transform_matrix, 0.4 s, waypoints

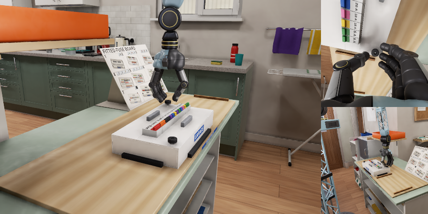R 484 -404 108, -1 0 -100, 95 -31 -1, 27, tips 0 -26 176, 30 23 178, 0 24 178, -30 24 178. Camera 584 564 352, -7 -96 -29, -100 7 2
matrix: 0.308 0.951 -0.011 0.484 0.951 -0.309 -0.002 -0.404 -0.006 -0.010 -1.000 0.108; gripper: 0.027; thumb: 0.000 -0.026 0.176; index: 0.030 0.023 0.178; middle: 0.000 0.024 0.178; ring: -0.030 0.024 0.178

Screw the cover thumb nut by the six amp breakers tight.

matrix: -0.589 0.808 -0.010 0.485 0.808 0.589 -0.006 -0.406 0.000 -0.011 -1.000 0.108; index: 0.030 0.024 0.178; ring: -0.030 0.023 0.177
